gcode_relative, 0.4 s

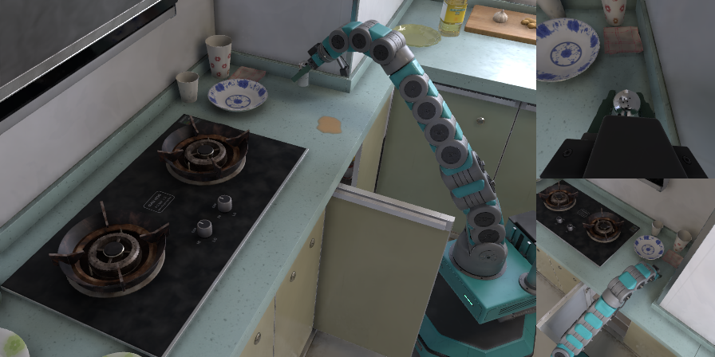R 473 -568 868, 38 -53 -76, -81 -58 0, 37. Camera 1133 918 1782, -27 -72 -64, -94 34 1

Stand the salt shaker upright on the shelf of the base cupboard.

G91 G1 X-24.2 Y54.7 Z2.6 A-0.1 B-0.3 C-0.2 S0.0
